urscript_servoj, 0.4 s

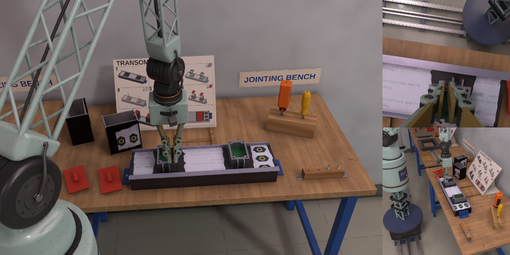R joints -9 42 135 2 3 -36, 559 86 123, 0 0 -100, -69 73 0, 7. Torso joints 229. Base. Camera -130 -600 993, 60 52 -61, 64 -77 -3
servoj([-0.1595, 0.7351, 2.3613, 0.0361, 0.0449, -0.6327])
rq_move(244)
set_torso([0.229])
set_base([0.000, 0.000, 0.0000])

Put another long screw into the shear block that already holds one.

servoj([-0.1612, 0.7351, 2.3617, 0.0382, 0.0446, -0.6333])
rq_move(220)
set_base([0.000, 0.000, 0.0003])
